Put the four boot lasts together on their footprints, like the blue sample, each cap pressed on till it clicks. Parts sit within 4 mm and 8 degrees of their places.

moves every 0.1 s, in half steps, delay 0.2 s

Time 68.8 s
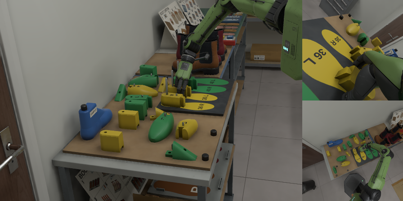C524 R522673660480598507469500405066t515506625i524587625m507587626r490540565e580571663

R500490498r500500501e500490500
R500476500e500476500
R500462500e500462500
R502450500e498456500
R502442498e498452500
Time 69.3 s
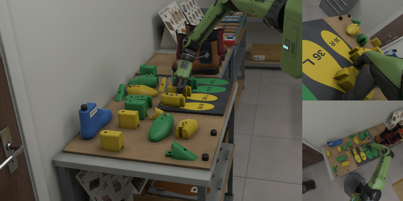C524 R522670660480598507469500405065t515506625i524587625m507587626r490540566e580567663

R502444498e498452500
R502448500e500454500
R504450499e500454500
R504450499e500454500
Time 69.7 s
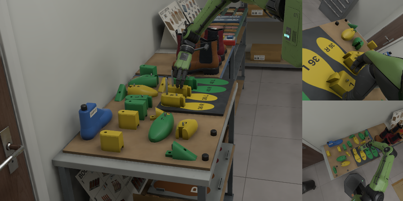C524 R521659660481598506469499405065t515506625i524587625m507587626r490540566e579557663

R504450497e500454500
R504450497e500454500
R504452497e500454500
R504454497e500456500
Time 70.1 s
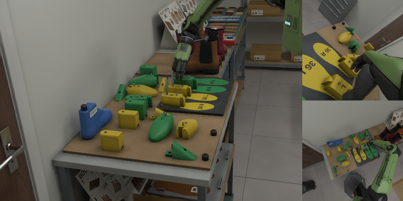C524 R522649660481598506469499405065t515506625i524587625m507587626r490540566e579547663

R504460499e502456500
R502472500e502466500
Re500486500
R500498498
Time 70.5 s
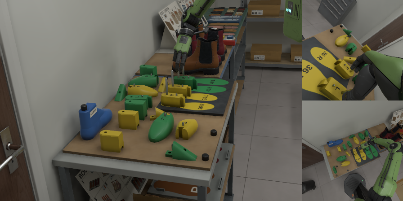C524 R522640660480598507469500405065t515506625i524587625m507587626r490540566e580538663

hold
R498498500
hold
B500500501
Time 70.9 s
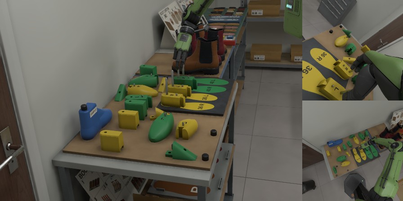C524 R522639660480598507469500405065t515506625i524587625m507587626r490540566e580538663

B500500510
B500500526
B500500545
R497498494 B500500558
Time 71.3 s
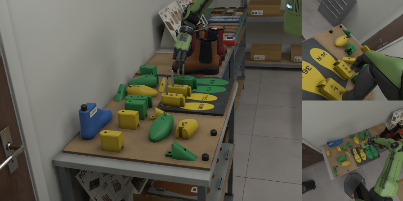C524 R520639658480598506470500404065t515506625i524587625m507587626r490540566e576538662

B500500566
B500500566
R500500498 B500500559
B500500546
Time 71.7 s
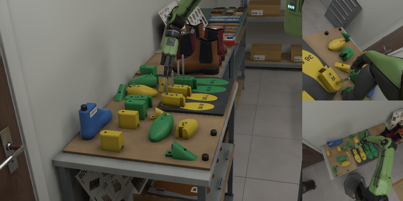C524 R502639637479598503487500401065t515506625i524587625m507587626r490540566e556537649

R502500502 B500500528
R503500504
R503500506
hold
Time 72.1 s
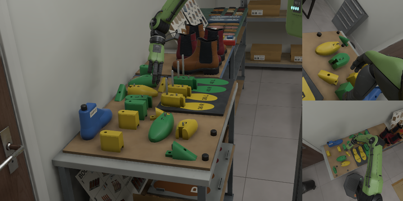C524 R492639621479598501499501400065t515506625i524587625m507587626r490540566e546537642

R500500502
hold
hold
hold
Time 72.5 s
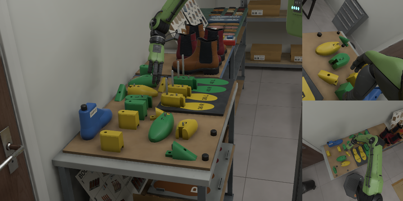C524 R493639622479598501498500400065t515506625i524587625m507587626r490540566e547538642

hold
R493500505500510502500t500498500i500503500m499503500
R482502512501522504500
R475502517499530504500t500498500
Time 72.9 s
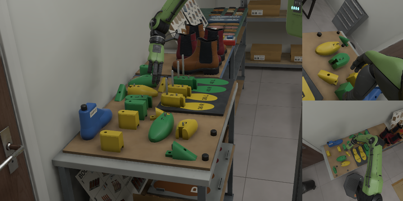C524 R492639622479598501498501400065t515506625i524587626m507587626r490540566e547538642

R472502522499534506500
R472502524499538506500
R472500522499538506500
R474500521497538507500
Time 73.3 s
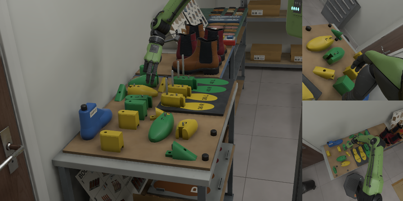C524 R487640626476597506476500403070t515505625i524589626m506589626r490540566e551541645

R474502521497538507500
R476502521495536507500
R476502523495536507500
R478502523493536505500
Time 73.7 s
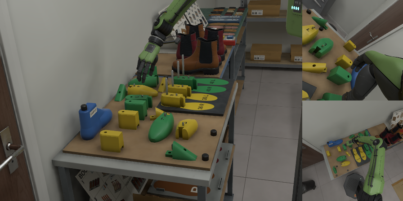C524 R481640631475596511450496413070t515505625i524589626m506589626r490540566e555544647

R480500522493536505500
R480502522493536505500
R480502522491536506500
R483502520491536506500
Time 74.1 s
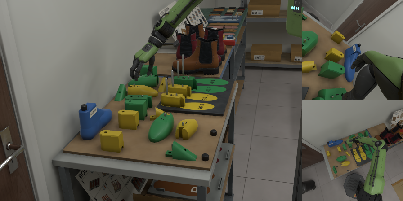C524 R477640636474596513429490430070t515505625i524589626m506589626r490540566e559548649

R483502520491536506500
R485502519489536506500
R487504519489536506500
R488502521489536506500
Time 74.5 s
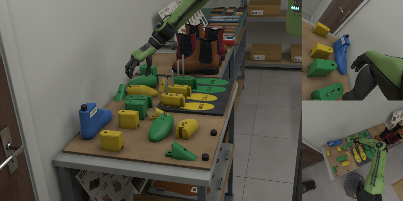C524 R473641641473596513414483452070t515505625i524590626m506589626r490540566e562553650

R489504518489534506500
R491504518487534507500
R493506516487534507500
R493504516487534507500
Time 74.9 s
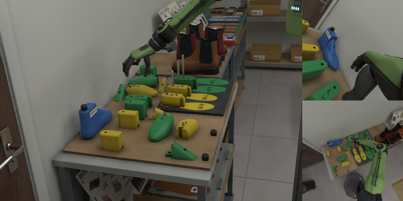C524 R470641645472595511406476477070t515505625i524590626m506589626r490540566e564558650

R495506515487534507500
R495506515487534507500
R496506513485534507500
R496508511485534507500
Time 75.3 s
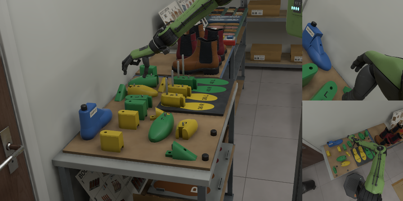C524 R469643648471595509405470504070t515505625i524590626m506589626r490540566e567563649

R498508511485534507500
R500508510485534507500
R500508508485534507500
R502510508485534507500
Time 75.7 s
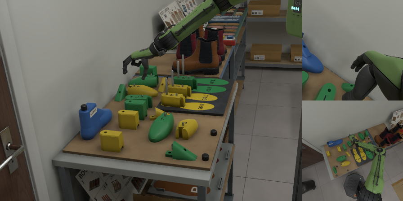C524 R468644651468594506410468530070t515505625i524590626m506589626r490540566e568569648

R503512507485534507500
R503510506485532507500
R505512503485532507500
R504510501485534507500
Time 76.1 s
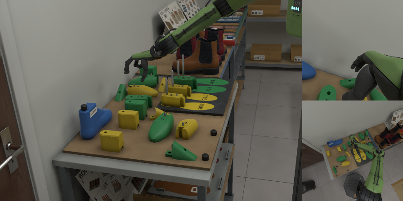C524 R469646652464593504423468555070t515505625i524590626m506589626r490540566e570575646

R506512499485534507500
R507512497485534507500
R509512496485534507500
R509514494485534507500
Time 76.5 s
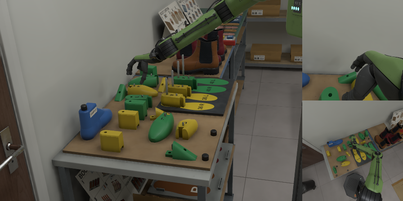C524 R470649652460591502443473577070t515505625i524590626m506589626r490540566e570581643

R511514492485532507500
R510514490485532507500
R512514488485534507500
R511514484485534507500
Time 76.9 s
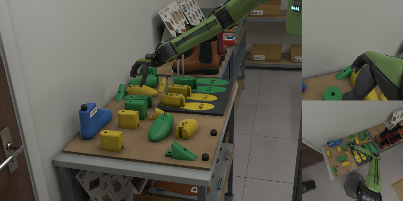C524 R472652651456590502462479590070t515505625i524590626m506589626r490540566e570586639

R513514481485534505500
R514514479487534505500
R516514479487534505500
R515514475487534505500
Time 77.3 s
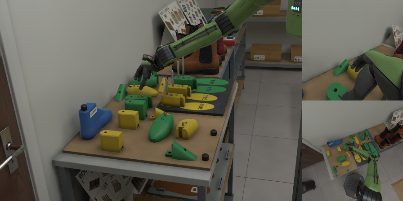C524 R474655648453588504486488598070t515505625i524590626m506589626r490540566e569592634

R515512475487534505500
R512508477489526504500
R509506484493518503500
R504504491
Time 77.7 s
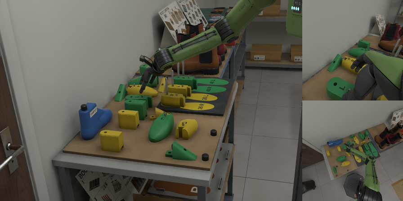C524 R477657643451587507511498599070t515505625i524590626m506589626r490540566e568597628

hold
R500500500
hold
R500500500
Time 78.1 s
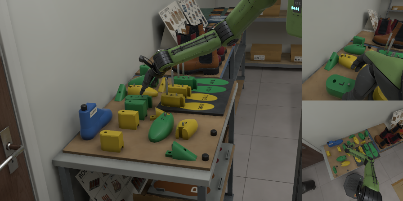C524 R478658641450586508516500599070t515505625i524590626m506589626r490540566e568598627

R500508500e500508500
R502526500e500526500
R500542500e500542498
R500554500e499550496
R500556498e499550494
R500554498e499550496
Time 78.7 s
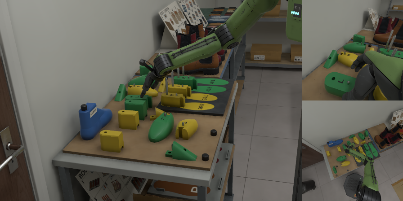C524 R478664642450587508516500599070t515505625i524590626m506589626r490540566e568605627

R500542498e498546498
R500528498e498536502
hold
hold
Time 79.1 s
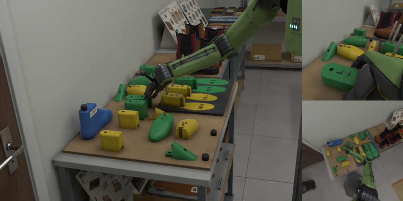C524 R478675642451587508516500599070t515505625i524590626m506589626r490540566e568615627

hold
hold
hold
Rt500505500i500496500m500495500
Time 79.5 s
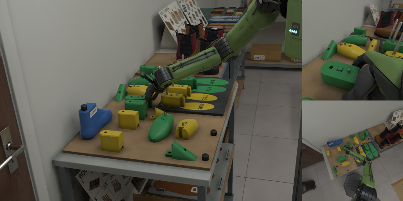C524 R478675641450586508516500599070t515505625i524590626m506589626r490540566e568615627

hold
Ri500496500m500495500
Rt500504500i500495500m500495500
Rt500504500i500495500m500495500
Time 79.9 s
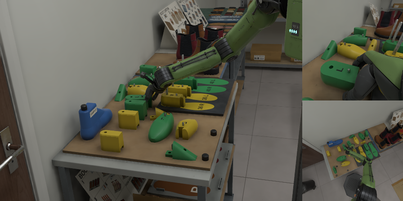C524 R478675642450586508516500599061t515509625i524586626m506585626r490540566e568615627

Rt500504500i500495500m500494500
R500500500t500504500i500495500m500500499
Rt500503500i500499500m500498499
Rt501522497i499491499m500489497r500500498
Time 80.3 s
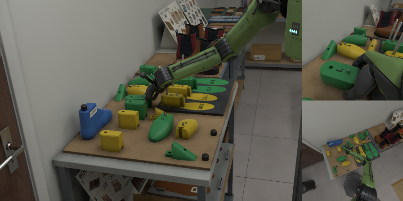C524 R478676642450586508516500599054t515512625i524581626m506580625r490540566e568615627

Rt503539490i498481497m500480495r500500497
Rt504547484i498476495m500476493r500500497
Rr500500497
Rt504547483i498474494m499474492r500500497
Rr500500497
Rr500501497
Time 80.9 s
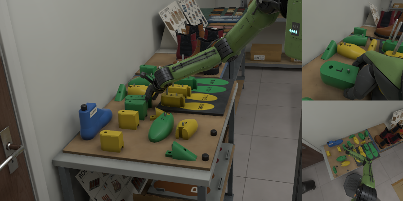C524 R478676642450586508516500599050t516515625i524580625m507580625r490540562e568615627

R500498500
R500490500t504547482r500501497e500490498
R500474500e500474498
R500456500e500460500
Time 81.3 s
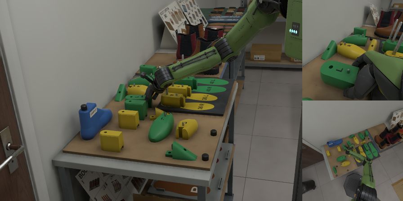C524 R478675642450586508516500599050t516515625i524580625m506579625r490541558e568614627

R502442500r500501499e498452502
R502436500e499448506
R502442500e501450504
R502452500e500454500
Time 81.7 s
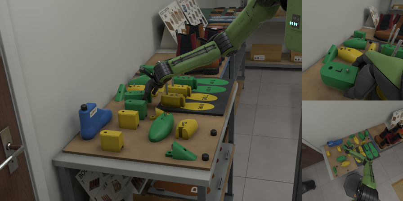C524 R478666642451586509516500599050t516515625i524580625m506579625r490542556e568605628

R502452500e500454500
R502450500e500454500
R502454500e500456500
R502468500e499464496
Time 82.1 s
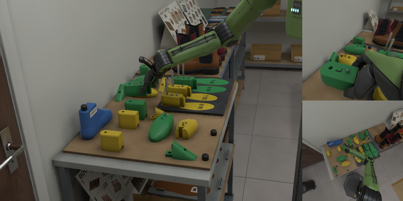C524 R478656642451586509516499599050t516515625i524580625m506579625r490543556e568595628

hold
hold
hold
hold
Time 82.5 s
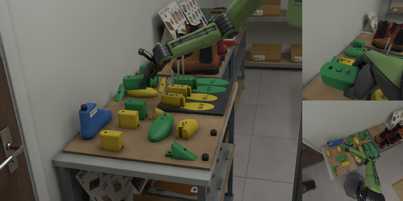C524 R478651642451587508516500599050t516515625i524580625m506579625r490543556e568590627

hold
R489486474498490502500
R476476448497480505500
R465464427495472505500
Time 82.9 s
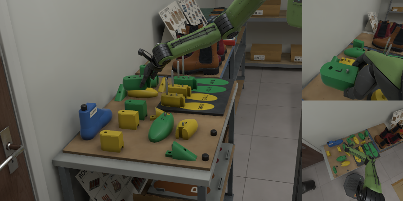C524 R478651641451587508516500599050t516515625i524580625m506579625r490543556e568590627

R462458418495468505500
R462452412497466507500
R466450411497466507500
R468448410499466506500
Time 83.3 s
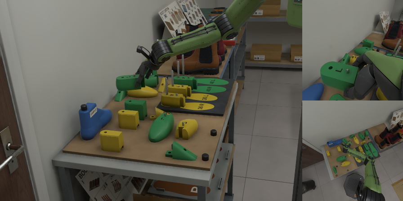C524 R470643626448585495495503600050t516515625i524580625m506579625r490543556e566591626

R469450414501468504500
R475460434502474502500
R481472455502482502500
R491486477
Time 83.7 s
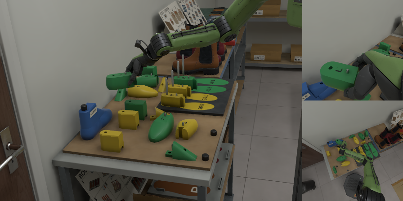C524 R464633607448584482472503596050t516515625i524580625m506579625r490543556e564593621

hold
hold
hold
hold
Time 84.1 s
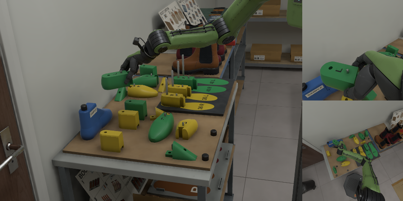C524 R462631603449584480466502594050t516515625i524580625m506579625r490543556e563593620

B491500505
B477500513
B461499523
R513490502 B450499529
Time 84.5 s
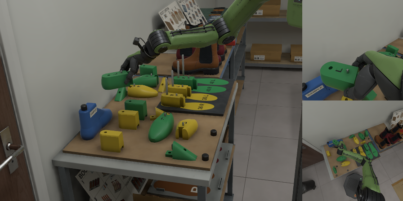C524 R463632602450584479466502594050t516515625i524580625m506579625r490543556e565593621

B443498532
B442498533
B447498531
B458499524
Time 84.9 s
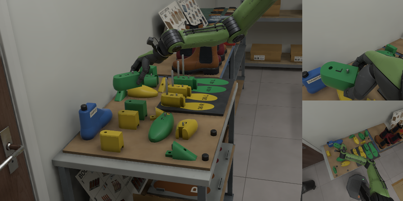C524 R478631598451584475458503591050t516515625i524580625m506579625r490543556e578594625

B472499515
R496502499 B488500506
B498500495
B502500482
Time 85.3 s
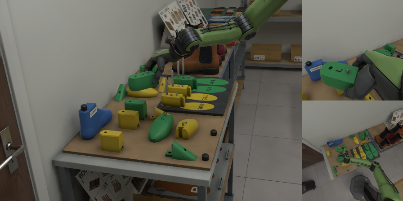C524 R489630596453583472452503588050t516515625i524580625m506579625r490543556e585593629

R497500496 B501500469
R505496503 B500500457
R507494507t503547482m500475492r500501500 B499500447
R505496505 B500500438
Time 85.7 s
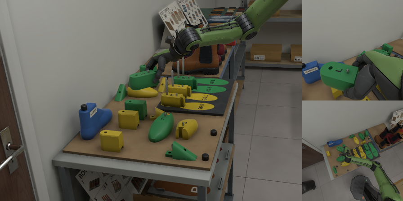C524 R490631606452584475458502591050t516515625i524580625m506579625r490543556e590593635

B500500430
R500500498 B500500425
B500500421
B500500420
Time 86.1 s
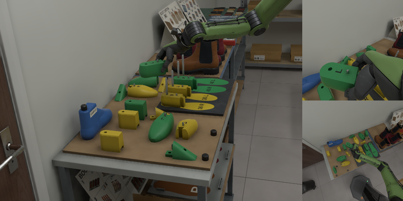C524 R504631644447584486478502598050t513515624i524579626m507579625r490543556e606593649

R504496501t507547482 B500500421
B500500424
B500500429
B500500436
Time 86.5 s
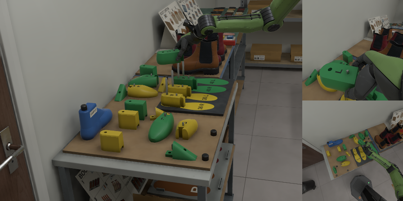C524 R527631679445584499501502600050t513515624i524579626m507579625r490543556e627593660

B500500444
R500498498t508547482 B500500455
B500500466
R497496496 B500500479
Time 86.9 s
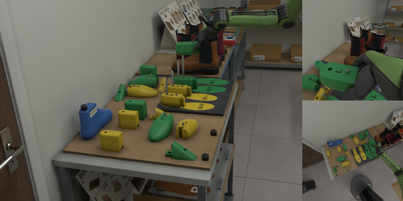C524 R546631699446584507516502599050t514515624i524579626m507579625r490543556e644593665

B500500491
R497496496
hold
hold
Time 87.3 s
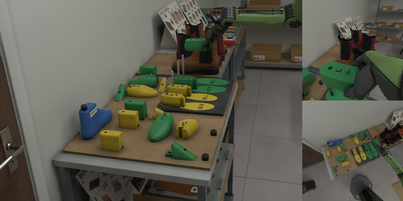C524 R553631705446584510522502598050t516514624i524579626m507579625r490543556e647593666

hold
hold
R487490494500496498500
R470484492502492498500
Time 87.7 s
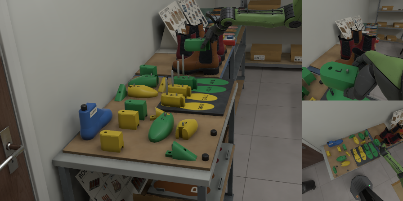C524 R552631705446584510521502598050t516514624i524579626m507579625r490543556e647593666

R458484504502490500500
R457492519502492502500
R468496525503494504500
R481498520
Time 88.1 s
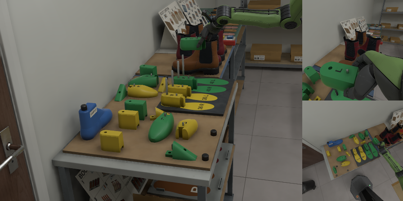C524 R545629706447584507516501599050t516514624i524579626m507579625r490543556e640594664

R494496511
hold
R502496500500500502500
hold
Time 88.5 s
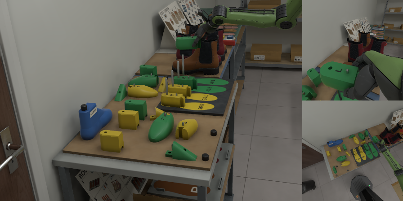C524 R542629709446584507514501599050t516514624i524579626m507579625r490543556e638593664

R502498500
hold
hold
hold
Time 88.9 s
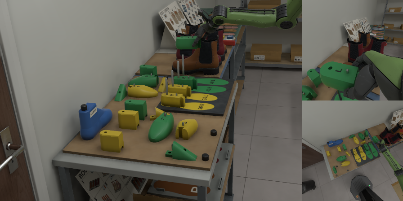C524 R542629709445583507514501599050t516514624i524579626m507579625r490543556e638593664

R502496498
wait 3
R500502498
R500516498e500518500
R502534498e500534500
R502546498e502544500
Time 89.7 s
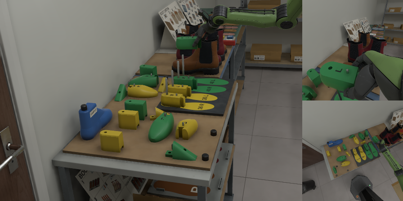C524 R542630709445583507514501599050t516514624i524579626m507579625r490543556e638594664

R500544500e500544500
R500538498e500542502
R500520498e500530502
Re498514502
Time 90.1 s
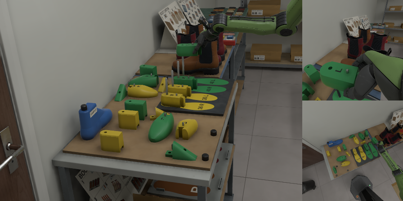C524 R543640709445583507514501599050t516514624i524579626m507579625r490543556e638604664

hold
hold
hold
hold
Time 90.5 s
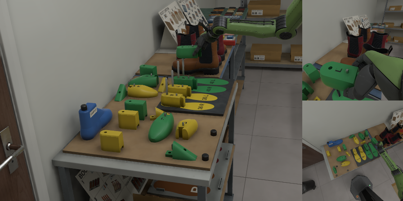C524 R542640709445583507514501599050t516514624i524579626m507579625r490543556e638605664

R500502498
R500512498e500516500
R500526498e500530502
R500540498e500542500
